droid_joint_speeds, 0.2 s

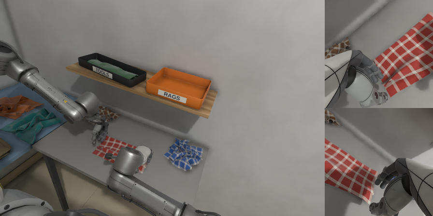R joints 37 47 -72 127 3 -85 87, 544 -137 67, 14 0 -99, 99 0 14, 43, tips 14 21 134, 25 81 136, 7 81 135, -12 81 131. L joints 81 48 -103 115 60 -61 94, 569 113 68, -39 0 -92, -92 -1 39, 32, tips 15 -26 134, 24 -75 135, 7 -75 135, -11 -75 131. Torso joints 757. Base. Camera 62 -352 752, 78 25 -57, 38 -91 13

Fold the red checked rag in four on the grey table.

[0.00, 0.00, 0.00, -0.01, 0.00, 0.01, 0.00, 0.58, 0.000, 0.000, 0.000, 0.000, 0.000, 0.000, 0.000, 0.000, 0.000, 0.000, 0.000, 0.000, -0.01, 0.10, 0.01, 0.19, -0.28, -0.07, 0.20, 0.69, 0.000, 0.000, 0.000, 0.000, 0.000, 0.000, 0.000, 0.000, 0.000, 0.000, 0.000, 0.000, 0.002, 0.000, 0.000, 0.00]
